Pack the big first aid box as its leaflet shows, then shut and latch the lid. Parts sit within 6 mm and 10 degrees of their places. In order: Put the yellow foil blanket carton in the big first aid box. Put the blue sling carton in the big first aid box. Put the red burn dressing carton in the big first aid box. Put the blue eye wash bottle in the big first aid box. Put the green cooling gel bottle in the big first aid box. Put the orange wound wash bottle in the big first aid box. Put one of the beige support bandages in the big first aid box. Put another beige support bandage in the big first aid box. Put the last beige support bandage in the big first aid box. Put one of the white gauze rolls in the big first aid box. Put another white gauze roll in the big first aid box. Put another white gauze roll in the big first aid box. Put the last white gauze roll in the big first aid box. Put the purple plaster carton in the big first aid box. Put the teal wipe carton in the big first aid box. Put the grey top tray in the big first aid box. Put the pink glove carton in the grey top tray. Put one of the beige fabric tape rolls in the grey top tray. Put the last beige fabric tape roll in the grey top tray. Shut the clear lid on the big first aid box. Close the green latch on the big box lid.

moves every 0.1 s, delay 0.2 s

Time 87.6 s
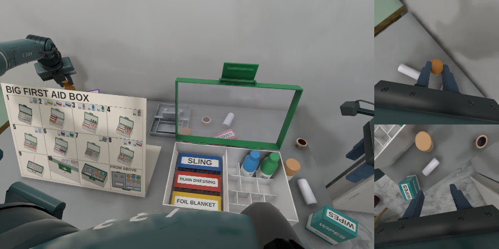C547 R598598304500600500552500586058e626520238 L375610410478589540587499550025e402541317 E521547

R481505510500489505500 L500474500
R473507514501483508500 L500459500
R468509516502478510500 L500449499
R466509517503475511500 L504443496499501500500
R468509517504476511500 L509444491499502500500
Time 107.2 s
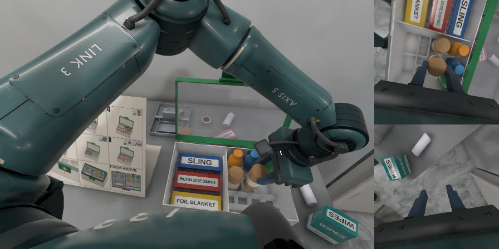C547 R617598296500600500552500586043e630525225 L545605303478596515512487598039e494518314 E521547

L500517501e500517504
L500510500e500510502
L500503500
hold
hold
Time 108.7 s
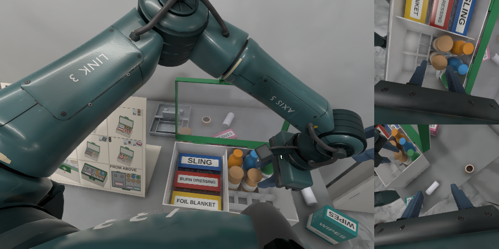C547 R597587313456587523555506583062e630529226 L547605303478596515512487598043e494522315 E521547

R476485521510502522500 L471455512496501496500
R476484521510502522500 L459464516495502496500
R475483520510502523500 L451470520496502496500
R475483520510501523500 L447475521496502496500
R476483521509501522500 L446480522496502496500
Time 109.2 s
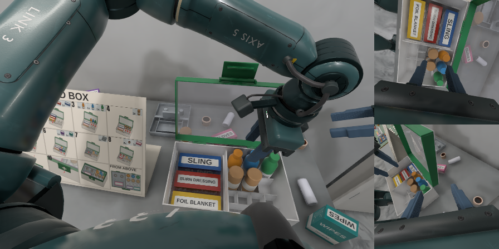C547 R585579324428557539555513583062e630535228 L533582308485598511514492599043e475508321 E521547

R478483520508501521500 L445483522496502496500e429497503
R480485517507501517500 L444485522496501497500e430500497
R485488513505501513500 L444486522497501497500
R491493508503501507500 L443487523497501497500
L444488523497502497500
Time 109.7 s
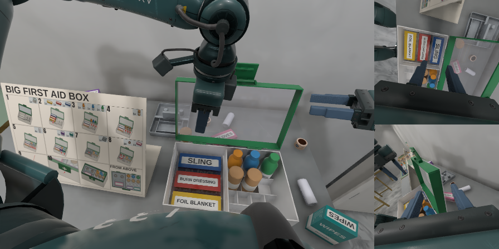C547 R574570333414522546550520584062e629545234 L505572320494600505517496599043e438505325 E521547

L444489522497502498500
L447491521498501498500
L456492518498500499500e463513480
L467494514499500500500e475508484
L482497508499501500500
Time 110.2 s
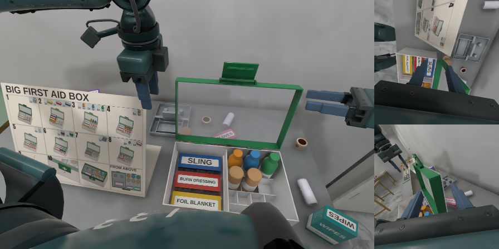C547 R572569335413518547550521584062e628547236 L477566332500600501519499598043e406513316 E521547

hold
hold
hold
hold
R490501505 L500500500500500500515
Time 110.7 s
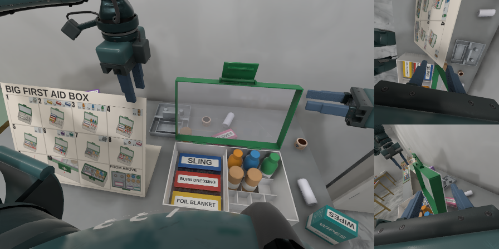C547 R572569335413518547550521584062e628547236 L470565334500600500520500598043e399516311 E521547

R480503511
R474505515500499500500
R475504514501499500500
R478502508503498500500
R483499499506497501500e497504506 L500500500
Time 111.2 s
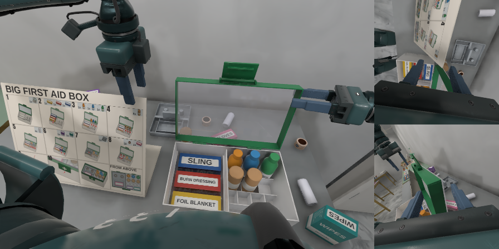C547 R564571339413518546549521585062e626548240 L470565334500600500520500598058e399516311 E521547

R489495487511494501500
R493493478515491501500
R496493474516489500500 L500500500
R496495473516489500500
R495497473516490499500
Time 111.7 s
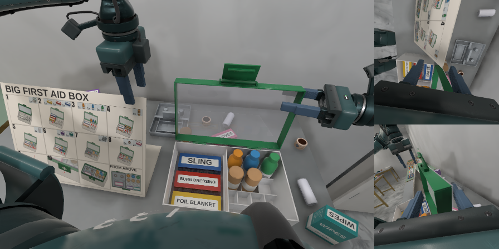C547 R558569334409510539540505592063e625551242 L470565334500600500520500598058e399516311 E521547

R495499473516490499500
R496500473516489498500
R497502474515489497500
R497504475515490497500
R496506474515490496500e502500493
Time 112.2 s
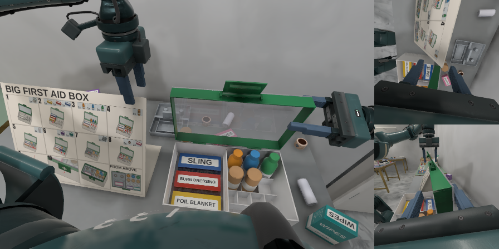C547 R556568320403503523522477595062e626556236 L470565335500600500520500598058e399516311 E521547

R497508474516490496500e502499493
R497509475516490495500
R498513475516490494500
R499514475517490493500
R499517475518491493500
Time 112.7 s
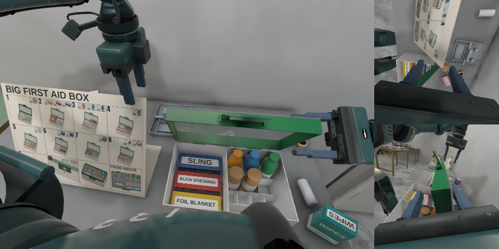C547 R554572307401507507503450586062e627557232 L470565335500600500520500598058e399516311 E521547

R500519475519492492500
R500523475521492491500
R501525477522492491500
R500523481519494492500
R501519487515496494500 L501501501500499500500
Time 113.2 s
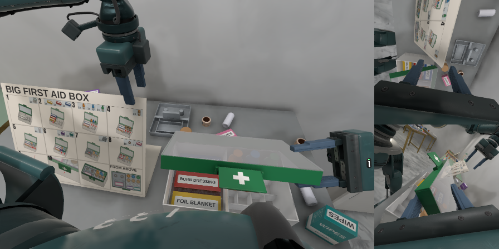C547 R554582294402521497482424562062e628557226 L470565335500600500520500598058e399516311 E521547

R501511493508497496500 L509506504501494500500
L518513508501487500500
R500500500 L526516511500479500500
R500500500500500500500 L530518514500473500500
L530523514500472500500
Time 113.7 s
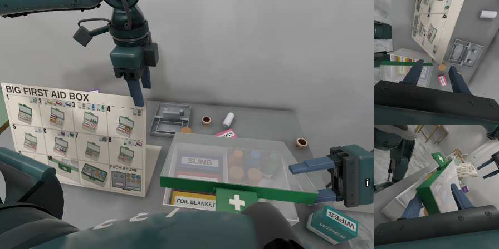C547 R554589289404529496472416547063e629558221 L475569337500600500507500600058e402515314 E521547

L528531513501472500500e530500517
L525539511501474500500e528503515
L523543510501477499500
L521546509501480499500
L519546509501482499500
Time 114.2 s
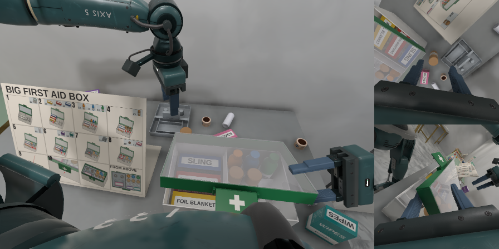C547 R554589289404529496472416546063e629558221 L490584343499600500459500591058e418515323 E521547

L515537507500485499500
L512527505500489500500
L507515503501494500500
L503505501
hold
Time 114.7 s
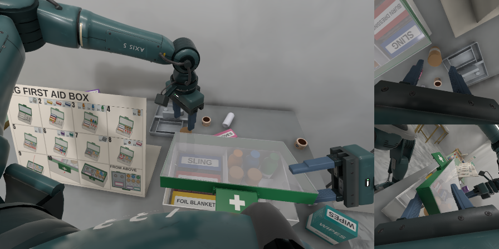C547 R554589289404529496472416546063e629558221 L499603347499600500436500577058e430523329 E521547

hold
L502513500
L503527499
L502532499
L500525500e507510503
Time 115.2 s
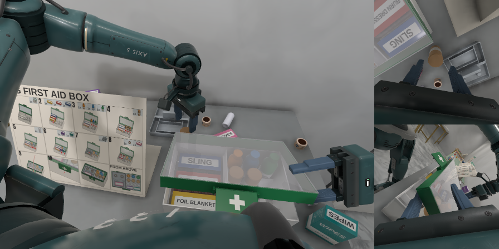C547 R554589289404529496472416546063e629558222 L500607347500600500435500576058e431524330 E521547

L500515500e503503501
hold
hold
hold
L500499500500500500495
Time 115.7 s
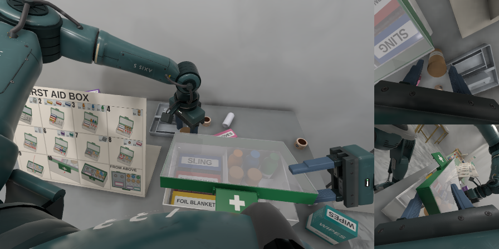C547 R554589289404529496472416546063e629558221 L500616347500600500435500576058e434529331 E521547

hold
L500500500500500500495
hold
L500500500500500500495
hold
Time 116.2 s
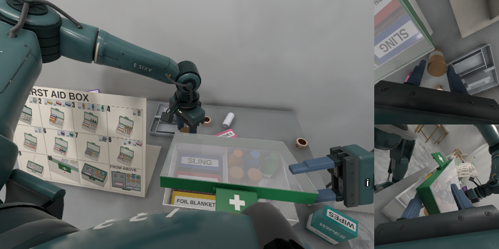C547 R554589289404529496472416546063e629558221 L500616347500600500435500576048e434529331 E521547

L500500500500501500495
hold
L500500500500500500495
hold
L500498500500500500495
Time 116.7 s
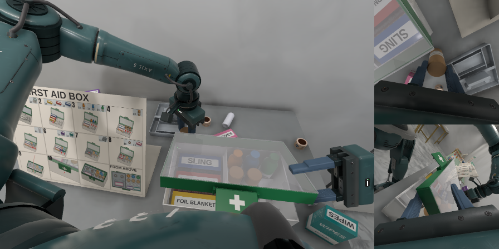C547 R554589289404529496472416546063e629558221 L500616347500600500436500577039e434529331 E521547

L500488500
L500474500
L499460500
L497450500
L491445502
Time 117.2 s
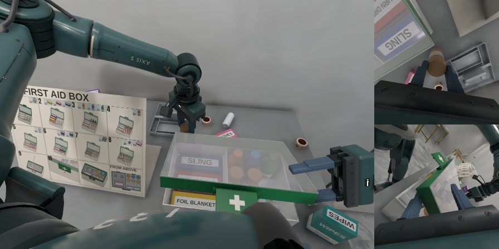C547 R554589289404529496472416546063e629558221 L500609346500600500436500577039e433526330 E521547

L484444505
L473449507
L463457510e467486483
L453474512499501500500e463495482
L446492514e462505482
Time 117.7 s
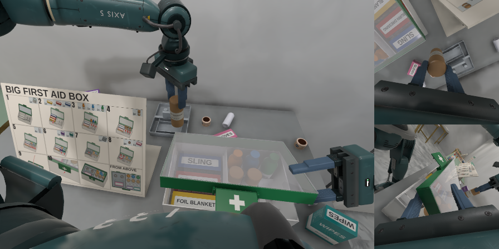C547 R554589289404529496472416546063e629558221 L491581349500600501436500577039e423516325 E521547

L444508515
L448516514
L458515511500501501500
R500498501499500501500 L468509508
R502491506494502503500 L483504505
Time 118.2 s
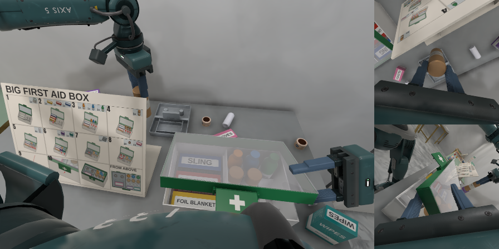C547 R554589289404529496472416546063e629558221 L467580356501600500437500578039e403519316 E521547

R505482512487504506500e500496508
R507476518482506507500e500494512 L500500500
R507474522479507508500
R505476524478507508500
R503479524480508508500
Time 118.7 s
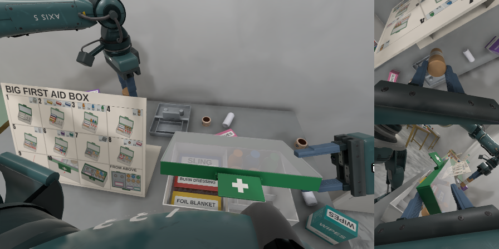C547 R556581295402520497483425564063e629557224 L458583358500600500438500578039e398522313 E521547

R502483525482509508500
R502486525483510507500
R501488524483510507500
R501490524484510506500
R501492524484510505500
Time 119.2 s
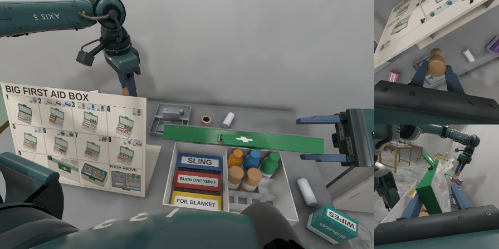C547 R558571307401507507503450587063e628557230 L458582358500600500438500578039e398522313 E521547

R500494525485510504500e499495508
R499496525485510503500
R499497526485510503500
R499499527485510502500
R499500527485510502500
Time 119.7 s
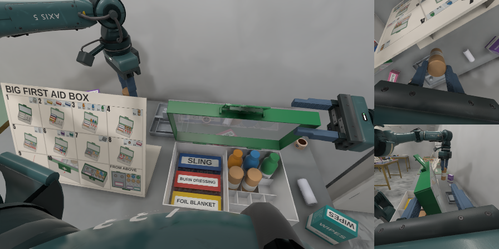C547 R558568320403503523522478595062e627555235 L458582358500600500438500578039e398522313 E521547

R500502527485510501500
R501504526484510500500
R503506527484511500500
R504507526484511500500
R509507520486509499500
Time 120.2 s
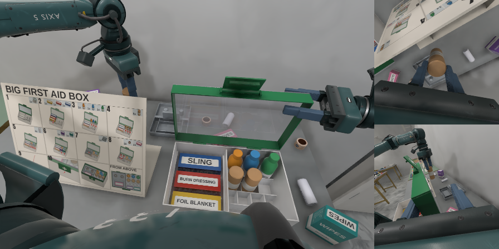C547 R558569334408510538539506592062e625553240 L458582358500600500438500578039e398522313 E521547

R514504511489506499500
R521500499494503499500e504489495
R526496488e508490483
R527493484502500500500
R522494485
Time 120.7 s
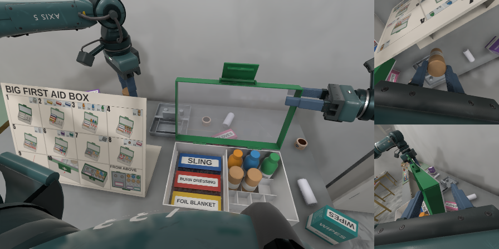C547 R565571340413519546549522584062e625548243 L458583358500600500438500578039e398522313 E521547

R513496491
hold
R500500500
hold
L500498500
L500486500
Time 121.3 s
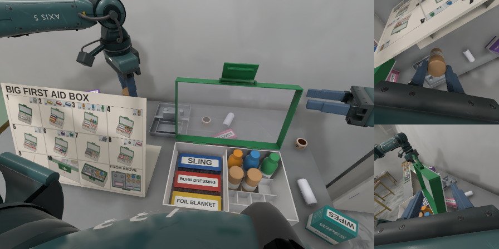C547 R573569335413518546549521585062e628547236 L458583358500600500438500578039e398522313 E521547

L500471500
L500456500e503483497
L502446500
L507443497500504500500
L514444493501509500500
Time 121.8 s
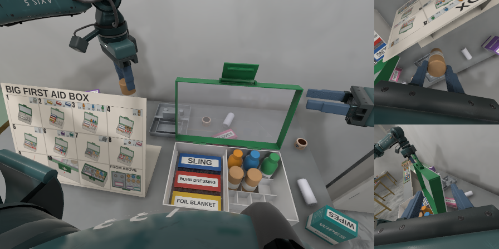C547 R572569335413518546549521585062e628547236 L458572358500600500438500578039e399518312 E521547

L523450488502512500500
L532455483502512500500
L539463479501512500500
L543471477501512500500e526476504
L547482475502513500500e528478504
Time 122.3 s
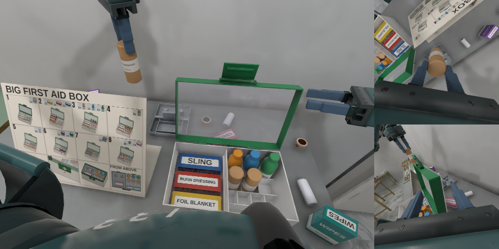C547 R572569335413518546549521585062e628547236 L467544353501600503450498587039e405508312 E521547

L549492473502513500500e530482506
L551502472501512500500e532487508
L550510473501511500500e534490508
L549518473501511500500
L548523473502510500500
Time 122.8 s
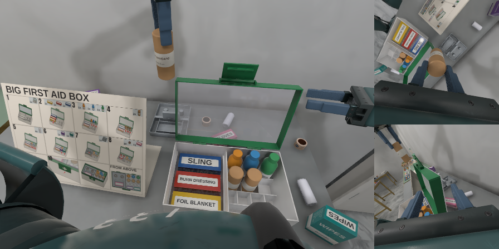C547 R572569335413518546549521585062e628547236 L491536339501600505471495596039e421497315 E521547

L546527475502509500500
L544529476501509500500
L544532476501509500500e541502506
L542533477501508500500e542503504
L541534477501507500500e543506502
